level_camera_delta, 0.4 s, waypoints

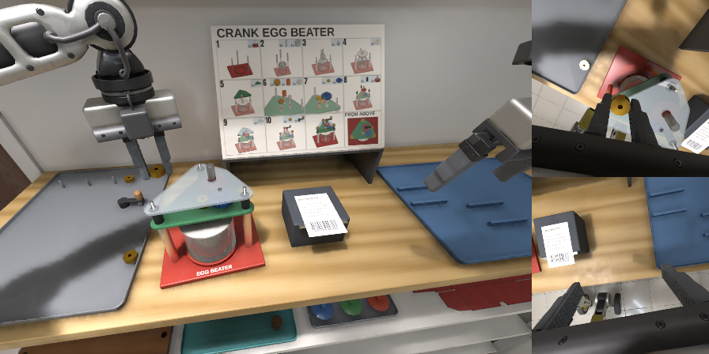R 293 193 255, -7 94 34, 98 0 20, 110. L -188 221 315, 0 100 -1, 90 0 44, 25. Base. Camera 419, 0 60 80, 100 0 0

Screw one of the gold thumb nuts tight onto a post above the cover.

R500500500500500500500 L559489544501485500475 B500500500
